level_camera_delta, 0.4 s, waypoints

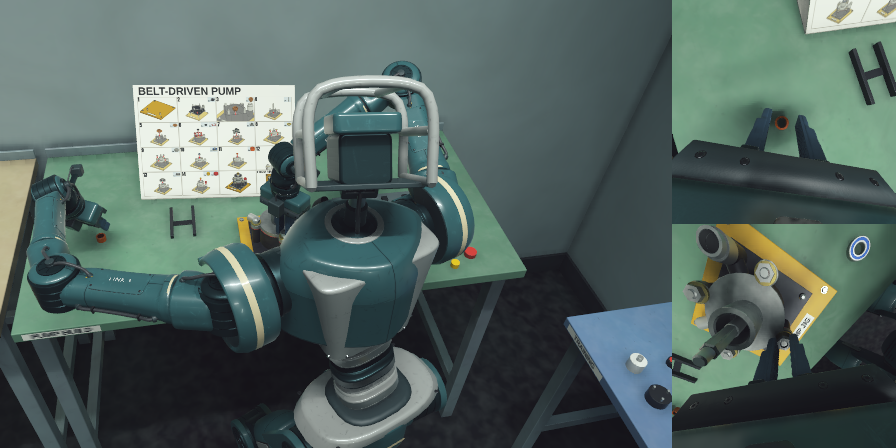R -53 979 1025, 0 100 0, 84 0 -54, 16. L -514 1026 1064, 15 86 48, 96 0 -30, 34. Base. Camera 1082, 5 68 73, 100 -7 0

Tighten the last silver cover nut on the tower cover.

R500501499500499500511 L500500500500500500500 B500500500
